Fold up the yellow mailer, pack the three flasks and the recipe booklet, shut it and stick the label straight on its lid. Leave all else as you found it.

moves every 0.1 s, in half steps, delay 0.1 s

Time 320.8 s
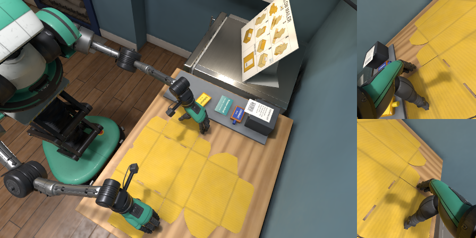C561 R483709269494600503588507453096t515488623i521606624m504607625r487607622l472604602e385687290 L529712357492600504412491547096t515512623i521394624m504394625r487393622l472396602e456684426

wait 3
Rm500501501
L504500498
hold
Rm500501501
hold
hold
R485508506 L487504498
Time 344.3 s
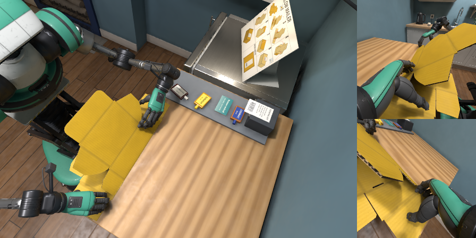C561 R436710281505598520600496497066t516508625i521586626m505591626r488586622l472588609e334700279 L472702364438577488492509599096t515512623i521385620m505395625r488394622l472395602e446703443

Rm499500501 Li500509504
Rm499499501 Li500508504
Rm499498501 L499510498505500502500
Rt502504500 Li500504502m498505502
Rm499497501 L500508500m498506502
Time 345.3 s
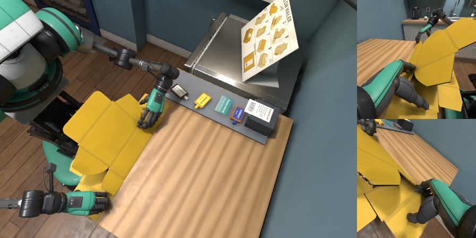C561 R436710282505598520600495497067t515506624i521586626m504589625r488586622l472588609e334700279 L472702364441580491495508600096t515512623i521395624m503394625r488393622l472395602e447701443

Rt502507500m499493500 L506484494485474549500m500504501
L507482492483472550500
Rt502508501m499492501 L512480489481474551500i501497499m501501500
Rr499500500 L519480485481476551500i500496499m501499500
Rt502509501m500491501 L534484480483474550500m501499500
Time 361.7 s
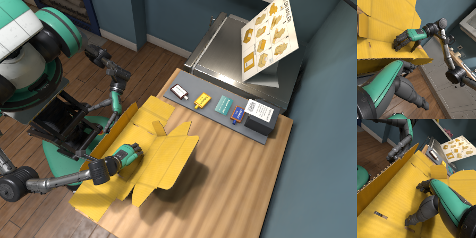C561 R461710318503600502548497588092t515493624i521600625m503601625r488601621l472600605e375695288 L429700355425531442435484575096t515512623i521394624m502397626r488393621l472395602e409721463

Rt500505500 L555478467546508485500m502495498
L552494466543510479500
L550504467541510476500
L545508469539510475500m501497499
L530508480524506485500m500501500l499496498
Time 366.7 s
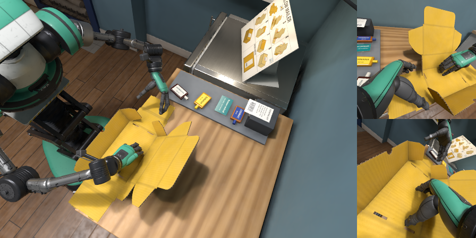C561 R462710318502600502548497588089t515493624i520594627m503600625r488601621l472600605e375695288 L482691370453572448416483552096t515512623i521394624m504394625r487393622l472395602e440696471

Rt500508502 L460432454557502506500
Rt500509502 L447440451554502496500e566408406
Rt500510502i500500499 L432458448548504484500e548398427
Rt500513502i500499499m501497501 L422492451532504467500e528416463
Rt500514502i500498499 L417528454513506452500e513444486
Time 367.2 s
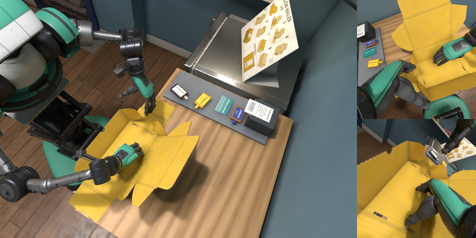C561 R462710318502600502548497588089t515493625i520594627m503600625r488601621l472600605e375695288 L467678359457590488415465539096t515512623i521394624m504394625r487393622l472395602e460674447

L414550457504508448500e507474483
Rt500513502 L413554460501510447500e505490459
Rt500512502i500500499 L412552458501510445500e507476440
Rt500510502m501497501 L419550462500508448500e506456426
Rt500509502i500501499m501498501 L451532476499506469500e502464449
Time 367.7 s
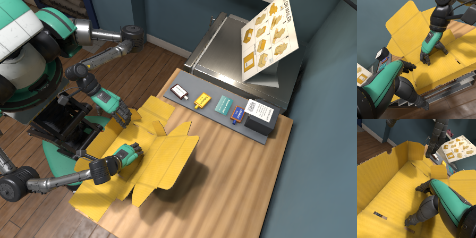C561 R462710318502600502548497588089t515493624i520594627m503600625r488601621l472600605e376695288 L444690349506600493411508546096t515512623i521394624m504394625r487393622l472395602e462664437

Rt500508502
hold
Rt500509502
Rt500512502i500499499m501497501 L503506496
Rt500513502 L502534490504500507500
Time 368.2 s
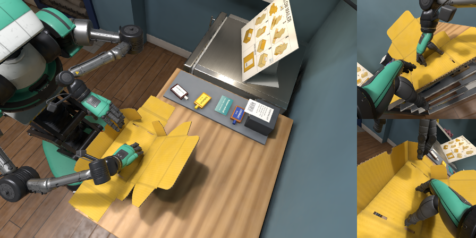C561 R462710318502600502548497588089t515493625i520594627m503600625r488601621l472600605e375695288 L440693347514599492413516547096t515512623i521394624m504394625r487393622l472395602e463659431

Rt500514502i500498499 L503562485507500512500
Rt501513502 L504574482507500514500
Rt500512502i500499499 L508570480507502512500
Rt500511502i500500499m501497501 L520546478505502509500e497512499
Rt500510502i500501499 L533520478
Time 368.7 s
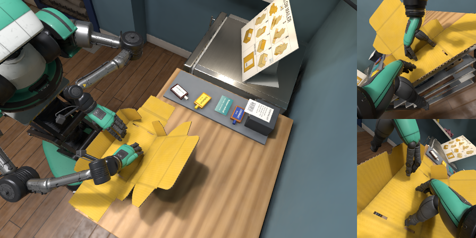C561 R462710318502600502548497588089t515493624i520594627m503600624r488601621l472600605e376695288 L440709344504600498413505549096t515512623i521394624m504394625r487393622l472395602e462667429

Rt500509502m501498501 L534512480503500505500
Rt500508502 L528518485504500507500
Ri500502499 L519524490505500509500
Rt500509502i500501499 L511526494506498511500
Rt500511502i500499499m501497501 L505518497
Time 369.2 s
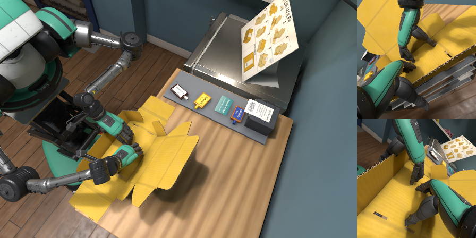C561 R462710318502600502548497588089t515493625i520595627m503600625r488601621l472600605e375695288 L446712340499600501413498548096t515513623i521394624m504394625r487393622l472395602e461668429

Rt501514502i501498500 L504518498503500505500
Ri501498500m501496501
Ri501498500 Lm500499502
R500526496t501512502i500499499m501497501 L504518500
R500502496t501511502i500500499 L501522502
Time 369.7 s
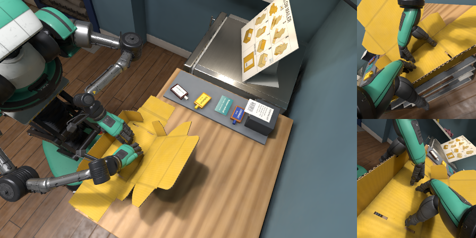C561 R461710318502600502548497588089t514493624i520594627m503600625r488601621l472600605e375695288 L446713340499600501412498548096t515513623i521394624m504394624r487393622l472395602e461668429

R498474492503502505500t501513502i500498499m501496501r500498500l500499500 L499526503
R492452477513514511500t501518502i500495500m501495501 L499526503t500499500
R482446457522526520500t501523500i500492499m500493500r500496500l500498501 L499526503m501498502
R475454443527536526500t501526499i500490499m500492500 Lt499499500
R473462437529540530500t500485497i501514496m500500499r500496500l499500500 Lt499500500m501499503
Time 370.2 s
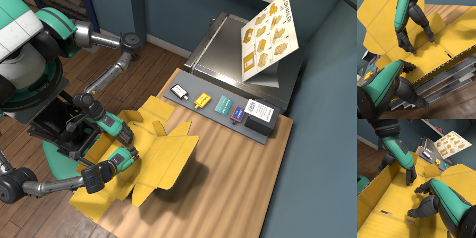C561 R458702313494599510557495582060t515515627i520585629m504594626r488599621l473596607e376692286 L446713340500600500412500548096t515512623i521394624m504394624r487393622l472395602e461668429

R473468435531540533500i501514498 Lt500501500m501499503
R474470437531540533500t499489498i501497498m500490500r500484500l500487503
R479476439530542532500t500499499i500493499m500493500r500491500l500494502
R485482442530540532500t500494499i500504499m500504500r500504500l500505498
R492490446533540532500t500490500
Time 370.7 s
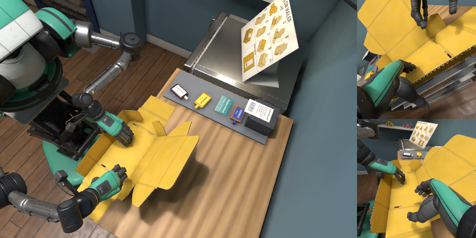C561 R449691297476585547587497549061t515509625i521585626m504585625r488585621l473584611e370689281 L446713340501600500412501548096t515513623i521394624m504393626r487393622l472395602e461668429

R496496450535540531500t500498500i500502500m500502500r500502500l499505498
R500502453534538530500t500497500i500502500m500502500r500502500l499504498
R503504455534538530500t500496500i500503500m500504500r500503500l499505498 Lt500499500
R504506457534538530500t500493500i500507500m500507500r500507500l500507497
R505508459534538530500t500497500i500502500m500503500r500502500l500505498
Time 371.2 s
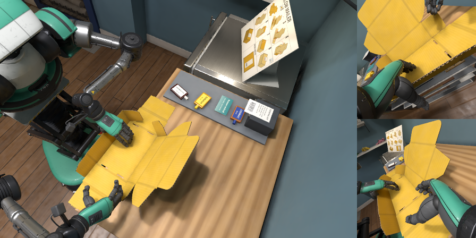C561 R448688285479557579598514516082t515498625i521595626m504595625r488596622l472594607e367689279 L446713340501600500412501548096t515512623i521394624m504393626r487393622l472395602e461668429

R507510458534540530500t500496500i500504500m500504500r500505500l500505498 Lm502499501
R506512460534540530500t500497500i500503500m500504500 Lt500501500
R507510462534538530500t500496500i500505500m500505500r500505500l500504498
R505510463535538531500t500497500r500503500
R509510466534540530500t500496499i500503499m500504500r500504500l499504498
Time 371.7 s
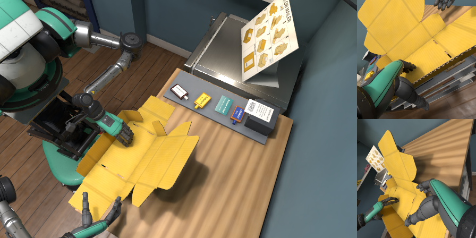C561 R450689276500525597591540490095t515492624i521603625m504602626r488602622l472601604e362692278 L446713340501600500412501548096t515513623i521394624m504393625r487393622l472395602e461668429

R514512475532540531500
R522514491529542530500t500497500i500504499m500503500r500503500l500502499 Lt500499500
R535516511527544529500
R555522539521542527500
R565524558513536525500
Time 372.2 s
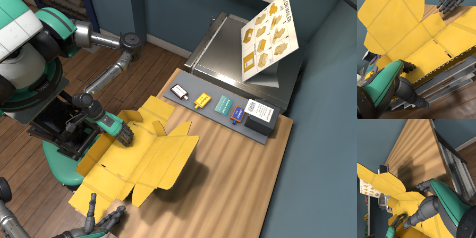C561 R455690273531504595571566474096t515488623i521604625m504606626r488607622l472604602e354698279 L446713340501600500412501548096t515512623i521394624m504393625r487393622l472395602e461668429

R545516542506520515500i500501500
R516508514503506505500
R504504500
hold
hold
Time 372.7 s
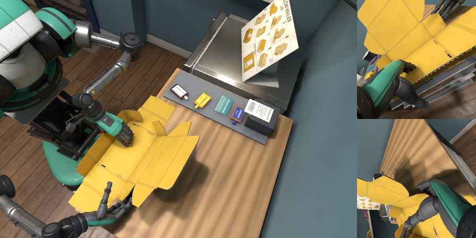C561 R464693281546502589558575468096t515488623i521605625m504606626r488607622l472604602e354701282 L446713340501600500412501548096t515512623i521394624m504393625r487393622l472395602e461668429

hold
hold
hold
hold
hold
hold
hold
hold
hold
hold
hold
Lm501500502
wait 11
R483492507
R463480515
R457474521
R460474523e455498492 Lm502499502
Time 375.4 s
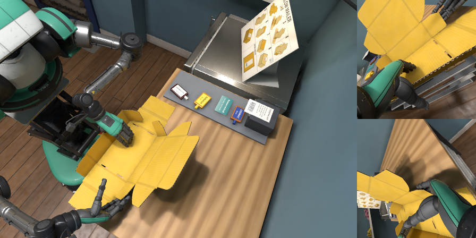C561 R458690284546502589558575468096t515488623i521605625m504606626r488607622l472604602e349702281 L446713340501600500412501548096t515512623i521394624m504394625r487393622l472395602e461668429

R469474532
R481472542
R498480548r500497501
R514488552r500496501
R527498551
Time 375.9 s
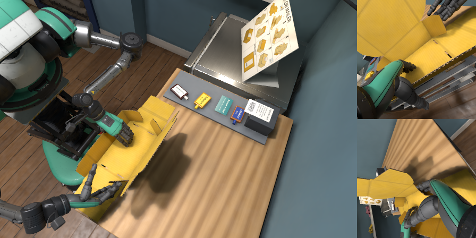C561 R452683293546502589558575468096t515488623i521605625m504607625r488609621l472604602e341702280 L446713340501600500412501548096t515512623i521394624m504393625r487393622l472395602e461668429

R537506548r500499500
R542512541r500501500
R536514526
R499504485
R460490442500500500500i500502499
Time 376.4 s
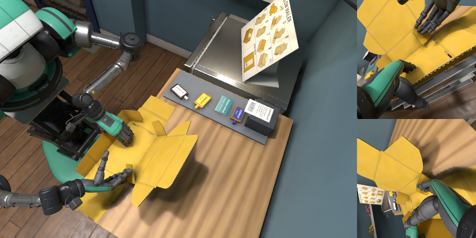C561 R459684305546502589558575468096t515488623i521604625m504606626r488607622l472604602e347704283 L446713340501600500412501548096t515512623i521394624m504394625r487393622l472395602e461668429

R448486419498498496500
R452488417493496490500 Lm501499502
R449494443482494475500i500503499
R445502473473490462500
R441506486469488455500i500503499
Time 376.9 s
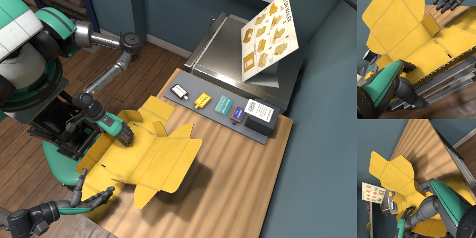C561 R444681288544505590569563463096t515488623i521604625m504606626r488607622l472604602e337702280 L446713340501600500412501548096t515512623i521394624m504394625r487393622l472395602e461668429

R441506491469488455500
R437512497469488455500
R435520505469488455500
R429532515468490456500
R422542523466492457500
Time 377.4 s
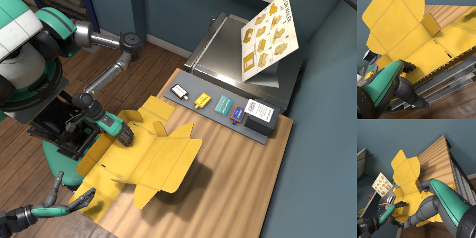C561 R426684288539514591590516459096t515488623i521605624m504606626r488607622l472604602e322712292 L446713340501600500412501548096t515512623i521394624m504394626r487393622l472395602e461668429

R419548527466494457500
R418550530468492456500 Lm501499501
R420552533470492460500
R428554538472494465500
R444558552480496479500e463502588
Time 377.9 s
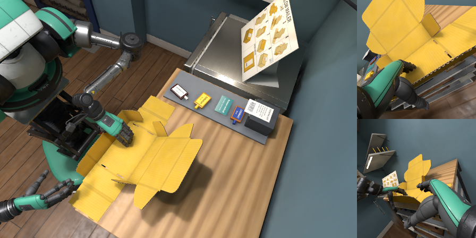C561 R403697295544526586588467464096t515488623i521605624m504606626r488607622l472604602e311722319 L446713340501600500412501548096t515512623i521394624m504393625r487393622l472395602e461668429

R464560564488496490500e437480565
R503544573495498498500e443474542 Lm502499502
R537526573498498501500e467482522
R533512546e486490507
R515504515
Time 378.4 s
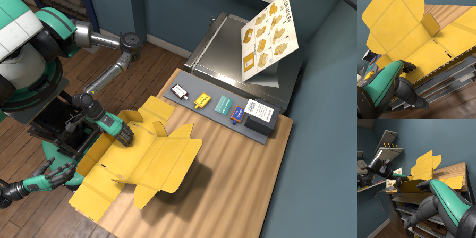C561 R399708312546530584585458468096t515488623i521605624m504606626r488607622l472604602e299719335 L446713340501600500412501548096t515512623i521394624m504393625r487393622l472395602e461668429

hold
hold
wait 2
R507504496
R509504495
Lt500501500
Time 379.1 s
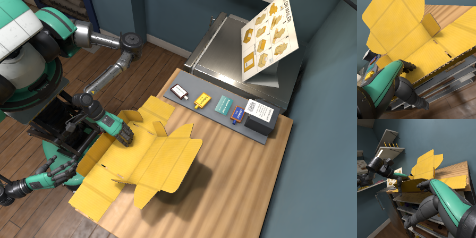C561 R401708314545530584585458469096t515488623i521605624m504606626r488607622l472604602e298718335 L446713340501600500412501548096t515512623i521394624m504393625r487393622l472395602e461668429

R504502495 Lm501500502
hold
hold
Lt499499500
R517498493
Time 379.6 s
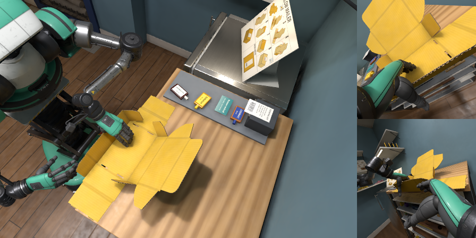C561 R401708314545530584585458469096t515488623i521605624m504606626r488607622l472604602e299719335 L446713340501600500412501548096t515513623i521394624m504393625r487393622l472395602e461668429

R536492483499500498500
R550486476498502496500
R555484475498502496500
R558484485
R559484496m500502499 Lt501500500
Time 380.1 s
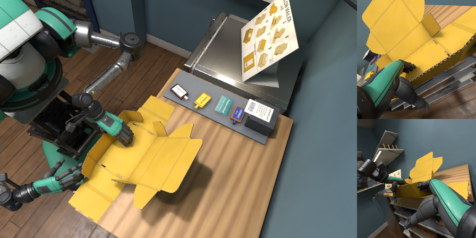C561 R412705309546530583584456469096t515488623i521605624m504605626r488607622l472604602e305722328 L446713340501600500412501548096t515512623i521394624m504393625r487393622l472395602e461668429

R556486511r500501499
R550492526 Lm502500501
R541496539
R532502548
R521506552i501502499
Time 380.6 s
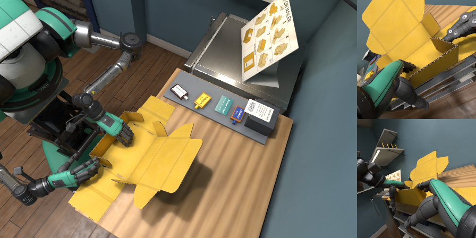C561 R423702315546530583584456469096t515488623i520605625m504607625r488607621l472604602e313724323 L446713340501600500412501548096t515512623i521394624m504394625r487393622l472395602e461668429

R513510550498500501500
R502506517
R489496458500500500500 Lm501500502
R473490419i501504499 Lt499500500m501500503
R457488414504500503500
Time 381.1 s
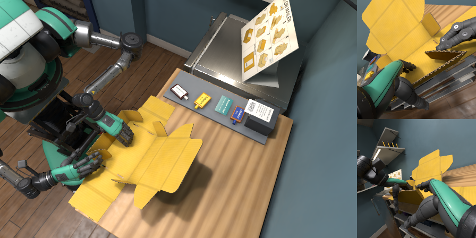C561 R423702318547530583584455469096t515488623i521603625m504607625r488607621l472604602e312724325 L446713340501600500412501548096t516512623i521394624m504393624r487393622l472395602e461668429

R440496439514502509500i500503499
R422510473528504519500
R420524495537504528500
R433530502544506531500 Lt500499500
R458534502545506533500
